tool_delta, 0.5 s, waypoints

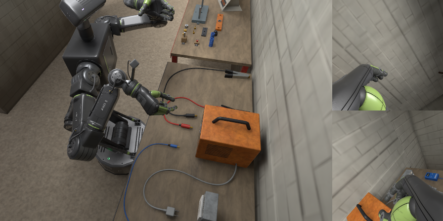R 21 609 487, 88 42 22, 22 6 -97, 10, tips 16 28 123, 16 63 124, 7 43 73, -10 40 65, -21 39 59. L -42 408 778, 7 -8 -99, -100 6 -7, 96, tips 15 12 123, 21 -106 124, 4 -106 125, -13 -107 122, -28 -104 102. Camera 1848, -1 80 60, 100 1 0

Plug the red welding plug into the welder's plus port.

R373516610482488508507t499496501i499506501m500500501r500500501l500500501 L500500500500500500500
